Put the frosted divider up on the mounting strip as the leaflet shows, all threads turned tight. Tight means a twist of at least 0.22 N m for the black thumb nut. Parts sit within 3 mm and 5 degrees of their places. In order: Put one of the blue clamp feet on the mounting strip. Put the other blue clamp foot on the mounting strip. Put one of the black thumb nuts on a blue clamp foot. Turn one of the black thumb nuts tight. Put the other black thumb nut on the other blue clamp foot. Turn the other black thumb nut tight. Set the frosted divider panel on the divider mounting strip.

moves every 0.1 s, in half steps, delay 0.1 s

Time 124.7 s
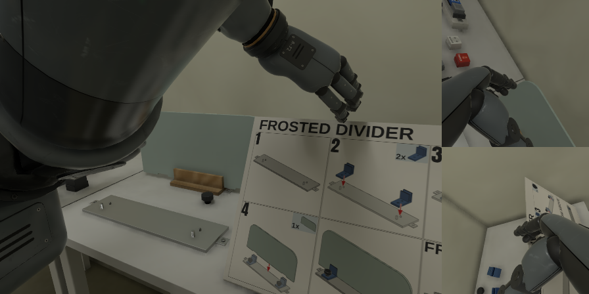C517 R539511371535547581574538445096t517487622i529606624m506607625r482607621e506479260 L417519445588538530545460420096t517513622i529394624m506393625r482393621e309529391

hold
R500496500 L500494500
R500482500e500482500 L500482500e500482500
R500466500e500464500 L500466500e499466498
R499454498e500456500 L500454500e500454500
R499446498e500458500 L499446498e502452504
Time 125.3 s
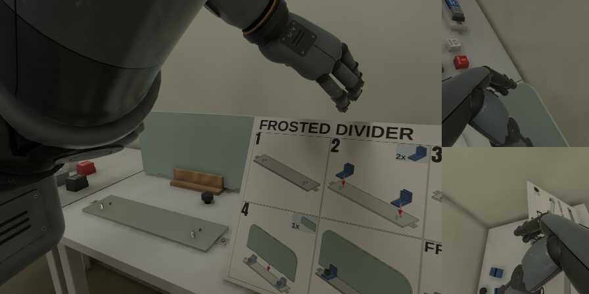C517 R539506371535547581574538445096t517487622i529606624m506607625r482607621e506475260 L418514445588538530545460420096t517513622i529394624m506393625r482393621e309525392

R500450500e500458500 L500450500e502456504
R500458500e500458500 L500458500e500460500
R500460500e500456500 L500460500e499458498
R500460500e500454500 L500460500e499456498
R500468500e500456500 L500470500e496460495
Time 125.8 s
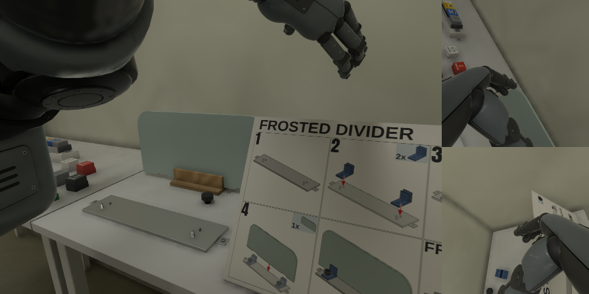C517 R539493371535547581574538445096t517487622i529606624m506607625r482607621e506464259 L418501445588538530545460420096t517513622i529394624m506393625r482393621e310513392

R500484500e500474500 L500486500
hold
L500500500
hold
hold
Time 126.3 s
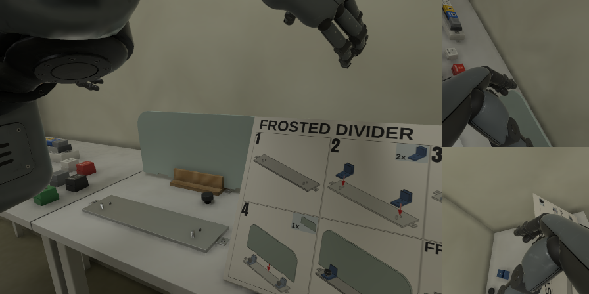C517 R539490371535547581574538445096t517487622i529606624m506607625r482607621e506458260 L418498445588538530545460420096t517513622i529394624m506393625r482393621e309507391

hold
B506500508
B518500524
R501502506 B531501543
R501504517 L499506513 B540502557
B545503562
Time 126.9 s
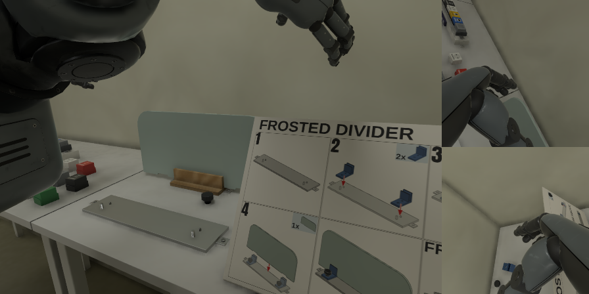C517 R537490384530546583578539451096t517487622i529606623m506607625r482607621e510458272 L411497450585538536550461423096t517513622i529394624m506393625r482393621e306507392

R496500508 L496502506 B543503558
L495498497 B536502547
B524501530
R501496485 L502494489 B510500512
L507494491
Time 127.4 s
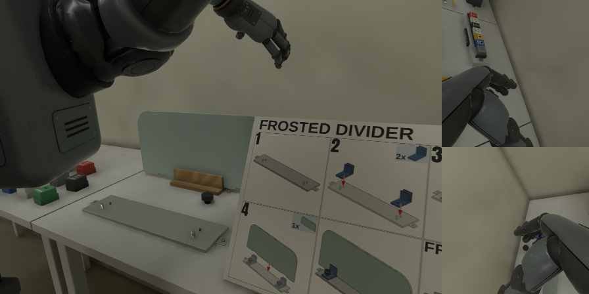C517 R522491431513548587586538466096t517487622i529606623m506607625r482607621e520458314 L386499471577538551564460434096t517513622i529394623m506393625r482393621e295507390

R504496489
hold
hold
hold
B500500500 E491508
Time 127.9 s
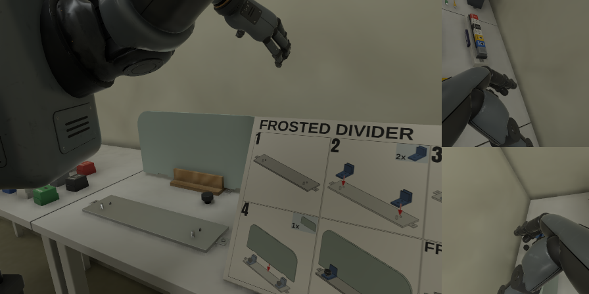C517 R523490429513547587586539466096t517487622i529606623m506607625r482607621e520458313 L387497469577538552564460434096t517513622i529394623m506393625r482393621e296507390

E467528
E438554
E416572
E416573
E438554
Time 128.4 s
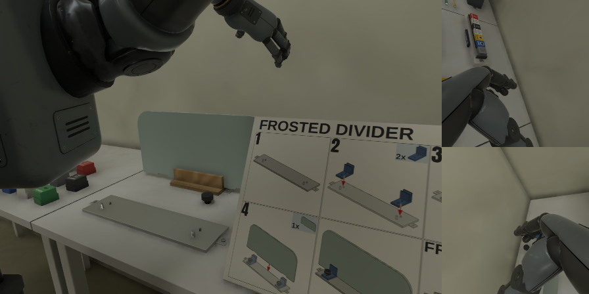C517 R523490429513547587586539466096t517487622i529606623m506607625r482607621e520458313 L387498470577538551564460434096t517513622i529394623m506393625r482393621e296507390

hold
hold
hold
hold
hold
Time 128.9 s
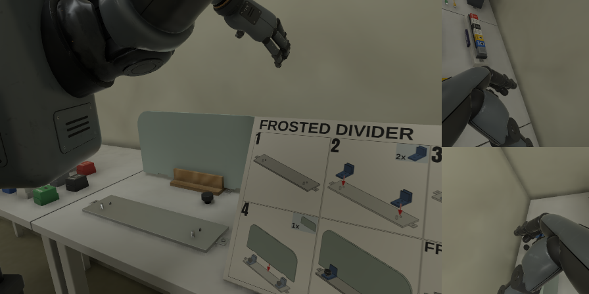C517 R523490429513547587586538466096t517487622i529606623m506607625r482607621e520458313 L387498470577538551564460434096t517513622i529394623m506393625r482393621e296507390

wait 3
Rr501487502
Rr503461495
Rr505440469
Rr504449451
Rr501475455
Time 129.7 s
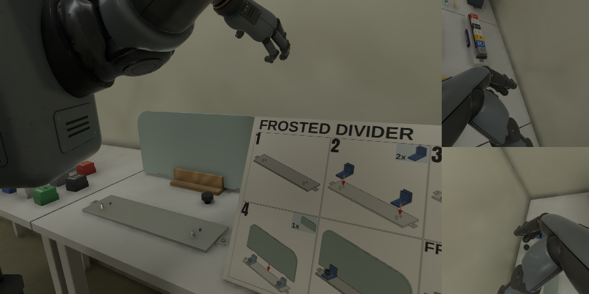C517 R523490429513547587586538466096t517487622i529606623m506607625r486565614e520458313 L387498470577538551564460434096t517513622i529394623m506393625r482393621e296507390

Rr500494475
Rr500500491
Rt500501500i500499500m500499500r500500496
R500486514497506502500t500506502i499494501m500493500e526502535
R497468536493514507500t500512502i499489501m500488500e554500584
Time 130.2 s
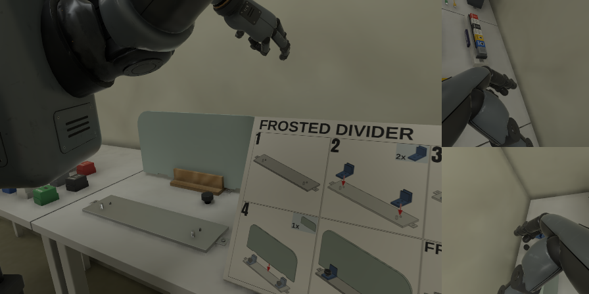C517 R523490429513547587586538466096t517487622i529606624m506607625r487540568e520458313 L387498470577538551564460434096t517513622i529394623m506393625r482393621e296507390

R501460552489522512500t500514501i499486501m500488500
R510462558486526515500t500511500i499488500m500488500
R519474550485528517500t500509499i499489500m500488500
R527488537486528519500t500511500i499489500m500488500
R537504526486528519500t500514500i499488500m500488500
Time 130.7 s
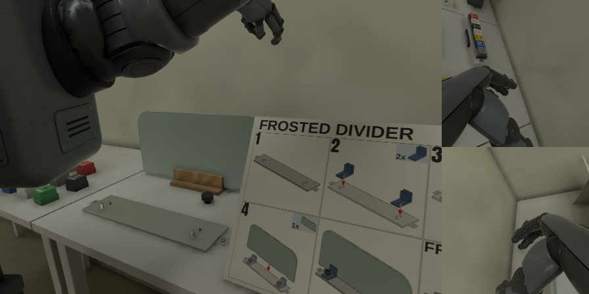C517 R525481441524558578572543446067t517504624i527587625m506589625r487540567e534460342 L387498470577538551564460434096t517513622i529394623m506393625r482393621e296507390

R543518517486528519500t500512500i499489500m500488500
R549534508487528521500t500509500i500495500m500495500
R554546502487526521500t500502500i500497500m500496500
R559556494487526521500t500502500m500498500
R560564489488526522500i500497499m500497499
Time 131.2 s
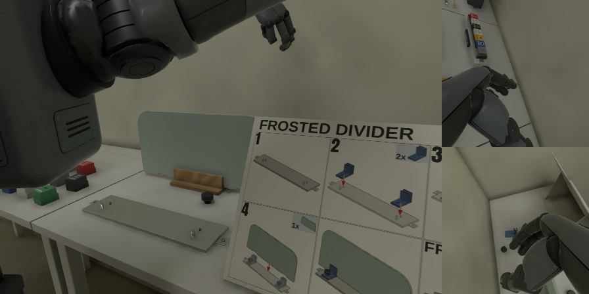C517 R538488445529573562547546424039t517519624i526574625m506575625r487540567e537465356 L387498470577538551564460434096t517513622i529394623m506393625r482393621e296507390

R559574484488526522500t500499500i500499500m500499500
R559584480488526522500t500501500
R556588479490526521500
R552590477490526521500
R545594477489524519500
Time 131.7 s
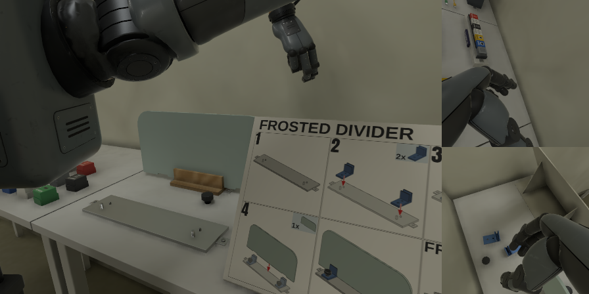C517 R553510440526585546516543411037t517520624i526573625m506573625r487540567e537467355 L387498470577538551564460434096t517513622i529394623m506393625r482393621e296507390

R540596478491524518500
R533598478491524518500
R529600478491524518500
R518604480492524517500
R510606483492526517500
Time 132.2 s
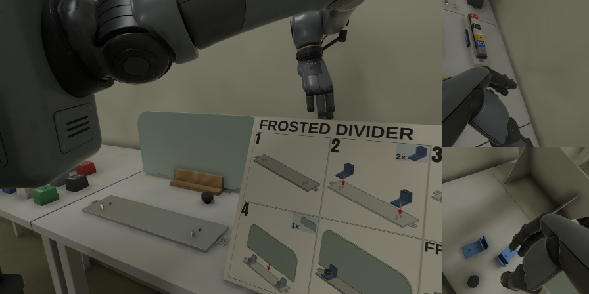C517 R563534434519592533490535407036t517520624i526573625m506573625r487540567e539472359 L387498470577538551564460434096t517513622i529394623m506393625r482393621e296507390

R497604488491526516500
R484602494491526516500e502544532
R477586498492524513500
R475564502494520509500
R481538501496512505500
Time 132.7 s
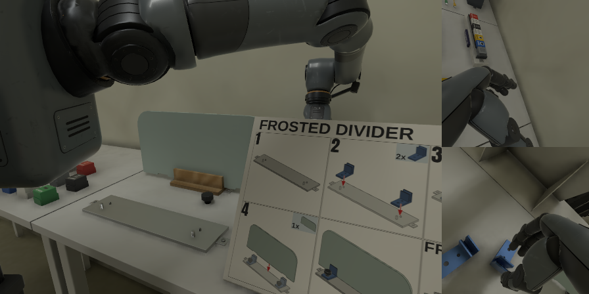C517 R561565430511597521461523411036t517520624i526573625m506573625r487540567e540484367 L387498470577538551564460434096t517513622i529394623m506393625r482393621e296507390

R493514500
hold
R499498498
hold
hold
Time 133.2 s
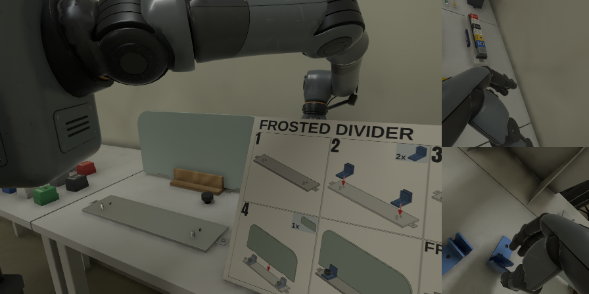C517 R559570430510598518456521413036t517520624i526573625m506573625r487540567e540487368 L387498470577538551564460434096t517513622i529394623m506393625r482393621e296507390

R500514500
R499532498498498501500
R498540497
R499540498500498500500t500501500i500498500m500499500
R500536500t500505500i499495500m500495500
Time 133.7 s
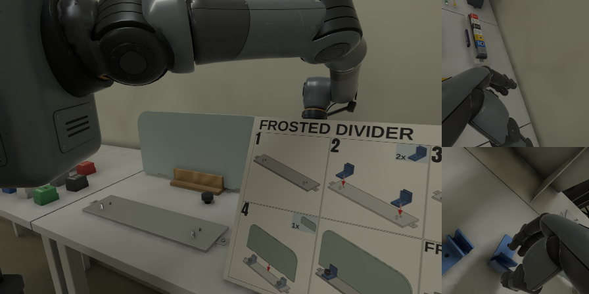C517 R558575430509598518457520412036t517520624i526573625m506573625r487540567e540490370 L387498470577538551564460434096t517513622i529394623m506393625r482393621e296507390

R500534500i499495500
R500524500t500505500i499494500m500495500
Rt500505500i499494500m500495500
Ri499494500m500495500
R500498500t500504500i499494500m500495500
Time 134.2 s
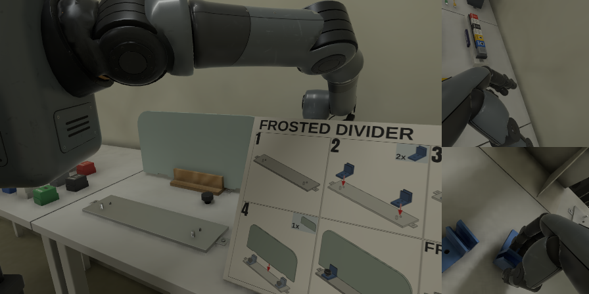C517 R558583430509598518457520412023t517526624i525565625m506567625r487540567e539494371 L387498470577538551564460434096t517513622i529394623m506393625r482393621e296507390

Rt499500500i500499500m500495500
Rm500495500
Rt501512497i499492498m500496498r500500499
Rt503528491i499485495m500490495r500500497
Rt505540482i498479492m500484491
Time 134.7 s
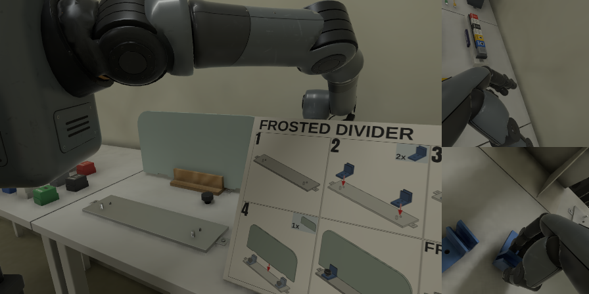C517 R558583430509598518457520412018t517527624i525562625m506561625r487540567e539494371 L387498470577538551564460434096t517513622i529394623m506393625r482393621e296507390

R500486500t505540481i498479491m500483491r500500497
R500468500i498478491m500482491r500500497
R500456500t506538482r500500497
R499456498m500481490r500500497
R499468498i498477490r500500497
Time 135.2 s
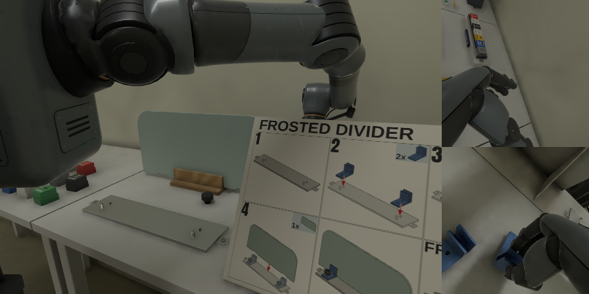C517 R559577430509598518457520412014t516531623i525562625m506562625r487540562e540491370 L387498470577538551564460434096t517513622i529394623m506393625r482393621e296507390

hold
Rr500501498
hold
R500498500
R496480493497502499500t507537483r500501499
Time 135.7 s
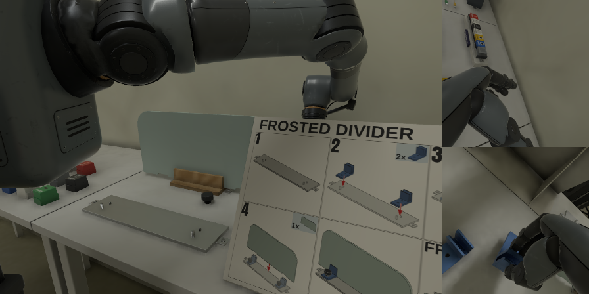C517 R558573430509598518457520412014t516531623i525562625m506562625r487541558e540489369 L387498470577538551564460434096t517513622i529394623m506393625r482393621e296507390

R490456485496504501500
R470444467493506500500
R447446447493508500500
R430458436496506501500
R421472433496506501500
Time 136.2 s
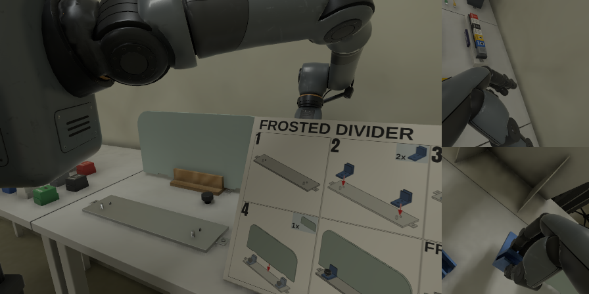C517 R552563423510599514453517413015t516531623i525562625m506562625r487542557e540480362 L387498470577538551564460434096t517513622i529394623m506393625r482393621e296507390

R415486435494504502500
R410496435495504503500
R409502441
R408506442497502502500
R404512444497502502500
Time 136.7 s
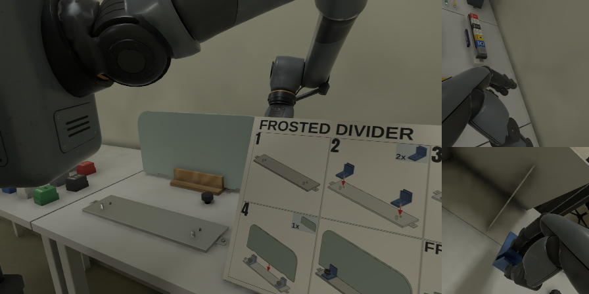C517 R530559405510599511450514414014t516531623i525562625m506562625r487542557e537466350 L387498470577538551564460434096t517513622i529394623m506393625r482393621e296507390

R403518450498502504500
R403524457
R403530464498500504500
R402538477498500504500
R403542493499500506500
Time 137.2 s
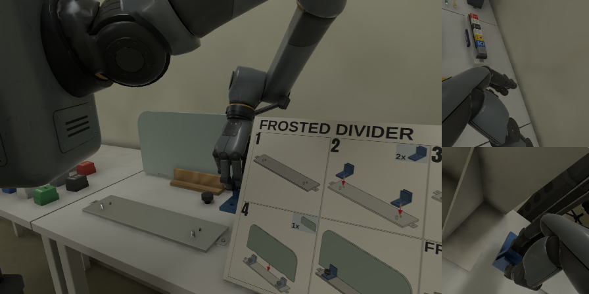C517 R503565392509599509449512415014t516531623i525562625m506562625r487542557e536464348 L387498470577538551564460434096t517513622i529394623m506393625r482393621e296507390

R421540508499498506500
R441536516501498504500
R466522514
R489508505
hold
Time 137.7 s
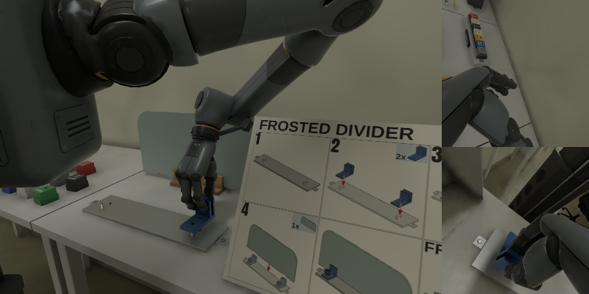C517 R485574394506599509450511414014t516531623i525562625m506562625r487542557e541480359 L387498470577538551564460434096t517513622i529394623m506393625r482393621e296507390

Rt508537483i498476490r500501499
R500498500
R498504501500498500500e498498508
R498512501500496500500
R500516500500496500500
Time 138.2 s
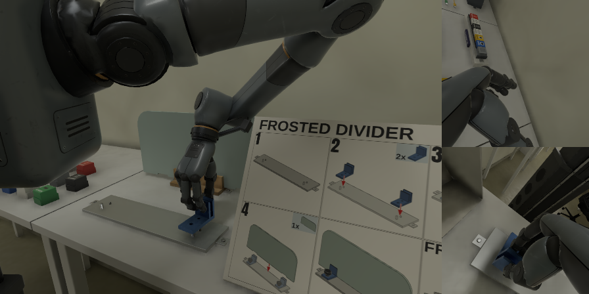C517 R485575394506599509450511414014t518531623i525562625m506561624r486543556e541480359 L387498470577538551564460434096t517513622i529394623m506393625r482393621e296507390

R502516499
R502518499
R499520498
R499518498t504540481i498478490m500485493
Ri498480491m500487494
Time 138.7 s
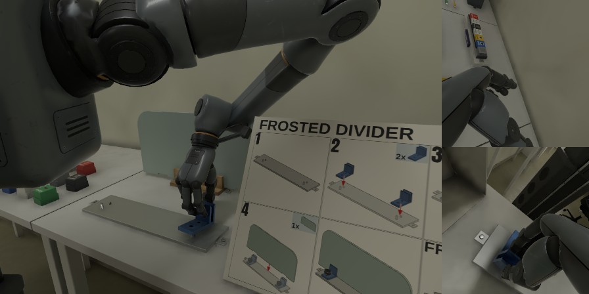C517 R485579394505599509452510413015t519527624i525559625m506559623r486543556e541483361 L387498470577538551564460434096t517513622i529394623m506393625r482393621e296507390

hold
hold
R502498496
R502488496
R501480497
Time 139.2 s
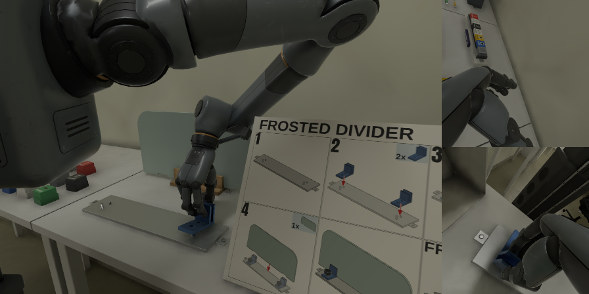C517 R484578394505600508452510413015t518527624i525559624m506559623r486543556e541483361 L387498470577538551564460434096t517513622i529394623m506393625r482393621e296507390

R500476500
R500484500
R500494500
Ri498478490m500484492
hold
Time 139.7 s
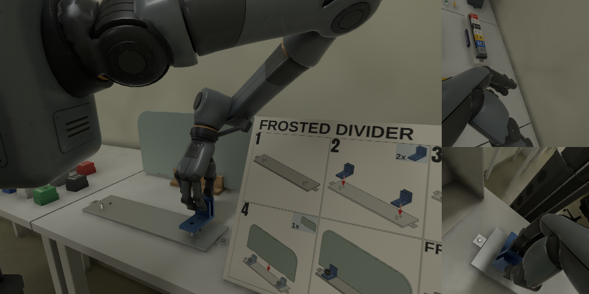C517 R485575394506599509452511413015t517529623i525560625m506560624r486543556e540480359 L387498470577538551564460434096t517513622i529394623m506393625r482393621e296507390

hold
R497504499503496498500
R496510498505492497500
R498514497
R501518497
R500520500
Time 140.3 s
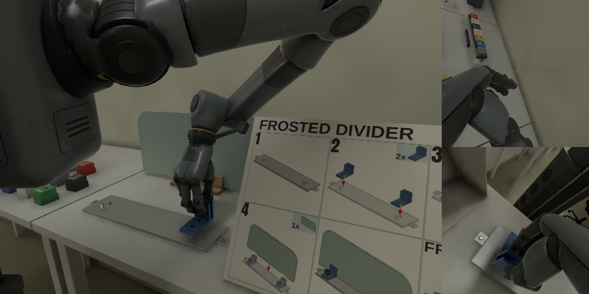C517 R484577394507599512455514412015t517529623i525560625m506560624r486543556e541481360 L387498470577538551564460434096t517513622i529394623m506393625r482393621e296507390

R500520500
R500512500502500499500
hold
hold
hold
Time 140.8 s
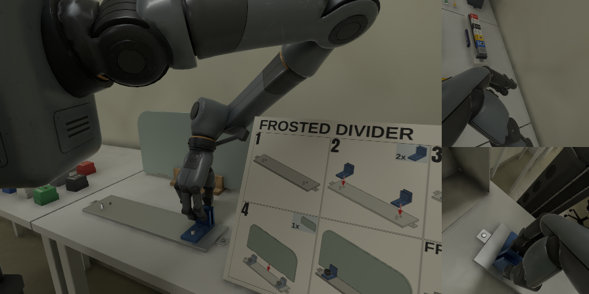C517 R484580393507599512455514412014t517529623i525560625m506560624r486543556e541483361 L387498470577538551564460434096t517513622i529394623m506393625r482393621e296507390

R500500500t504530488i499483493m500488494
Rt501511497i500494498m500496498
Rt500499500i500501500m500501500
Rt500499500i500501500m500501500
Rt500498500i500501500m500501500
Rt500498500i500502500m500502500
Rt500496500i501507500m500506500r500499502
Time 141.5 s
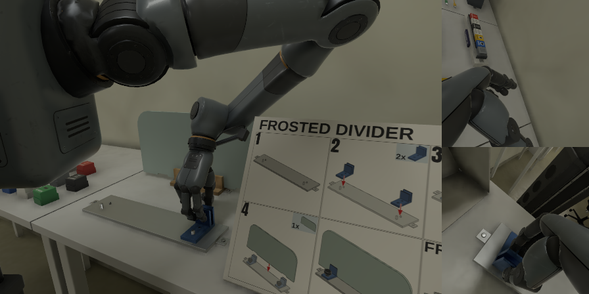C517 R484580393507599513455514412020t517526623i525563625m506562624r486543556e541483361 L387498470577538551564460434096t517513622i529394623m506393625r482393621e296507390

Rt500492500i501511499m500511500r500499505
R500498500t500495500i501508499m500509500r500497506
Rm500505500r500498506
Ri500501500r500499505
Rr500500504
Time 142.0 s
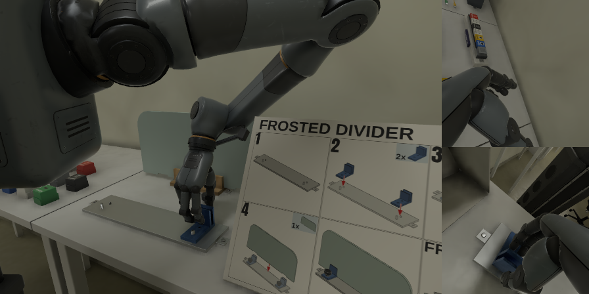C517 R484580394507599513455514412036t517520623i526573624m506573624r487540563e541483361 L387498470577538551564460434096t517513622i529394623m506393625r482393621e296507390

R500488500
R499464498t500501500
R499442498
R502434499
R518434509495500496500
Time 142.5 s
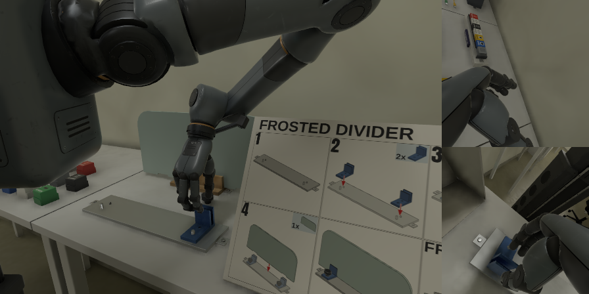C517 R484571393507599513455515412036t517520623i526573624m506573624r487540566e540478359 L387498470577538551564460434096t517513622i529394623m506393625r482393621e296507390

R546440525490500492500
R571450534488500489500
R586458531489500488500
R593466524492502488500
R596470520495504489500
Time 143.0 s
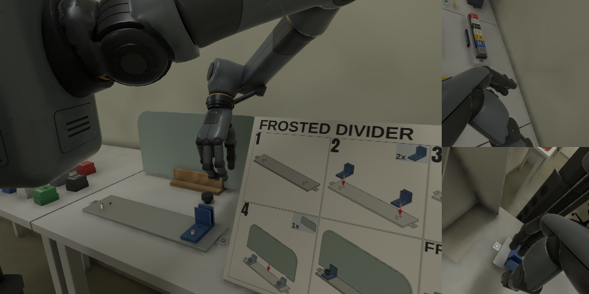C517 R498558399514599505456511411036t517521623i526573624m506573624r487540566e539471355 L387498470577538551564460434096t517513622i529394623m506393625r482393621e296507390

R597476519495504489500
R598482520496504491500
R601490521498506489500
R601494521498508489500
R598500520499508491500
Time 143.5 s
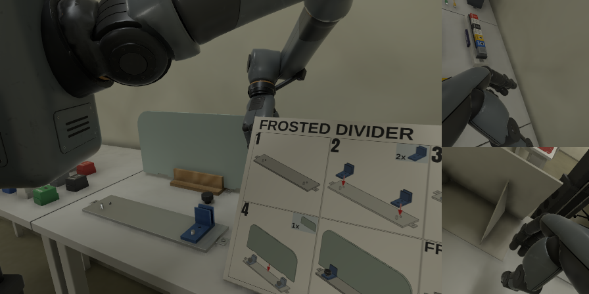C517 R525552404523597500453511412036t517521623i526573624m506573624r487540566e538468352 L387498470577538551564460434096t517513622i529394623m506393625r482393621e296507390

R598506523499508491500
R597514526500508490500
R595520530502510492500
R592528532502512492500
R588536534502512492500
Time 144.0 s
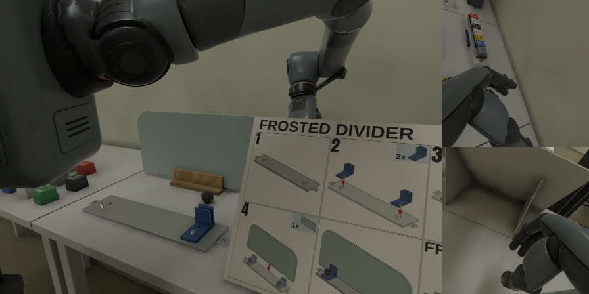C517 R555555412530595496445514417036t517521623i526573624m506573624r487540566e539474357 L387498470577538551564460434096t517513622i529394623m506393625r482393621e296507390

R582544539502512492500
R575552543502512492500e494554562
R561552541503512493500e490552564
R546542536503510493500e488548554
R527530523
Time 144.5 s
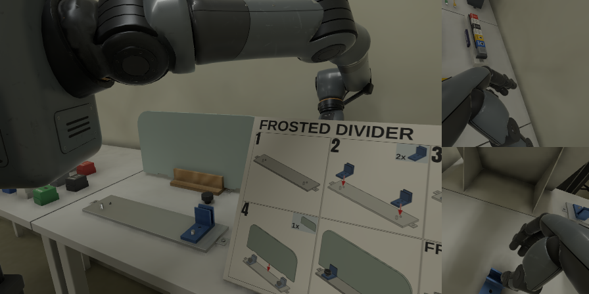C517 R575567422534594493437518425036t517521623i526573624m506573624r487540566e539489372 L387498470577538551564460434096t517513622i529394623m506393625r482393621e296507390

R509514510502502496500
hold
hold
hold
R500520500
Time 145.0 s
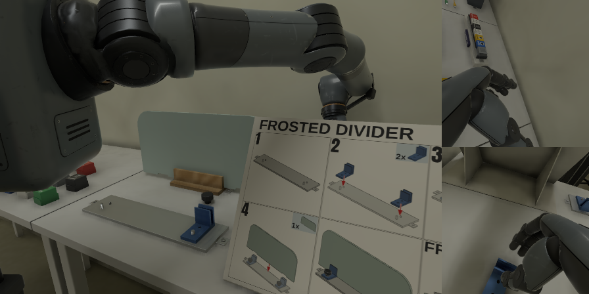C517 R577569424536593493436520426036t517521623i526573624m506573624r487540566e538493377 L387498470577538551564460434096t517513622i529394623m506393625r482393621e296508391

R502538499
R503544498
R504540499t500502500i500498500m500498500
R502538499t500505500i500496500m500495500
R502532499i500496500
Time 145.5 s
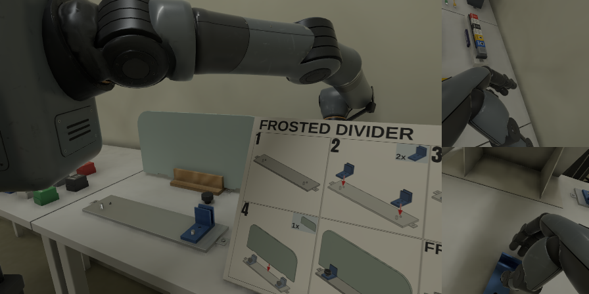C517 R578579424536593494436520426034t517522623i526572624m506572624r487540566e537498379 L387498470577538551564460434096t517513622i529394623m506393625r482393621e296508391

R502520499t500504500i500496500m500495500
Rt500504500i500496500m500495500
Ri500496500m500495500
Rt500503500i500496500m500495500
Rt500499500i500496500m500498500
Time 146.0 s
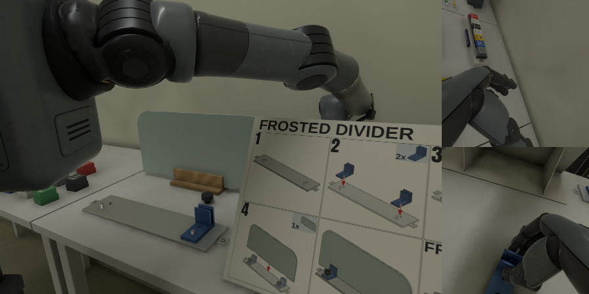C517 R578582424536593494436520426021t517527624i525566624m506564625r487540566e536501380 L387498470577538551564460434096t517513622i529394623m506393625r482393621e296508391

Ri500496500m500501500
Ri500496500
Ri500495500
R500496500t501510498i500497499m500495498
R500480500t502525492i499491496m500488495r500500498
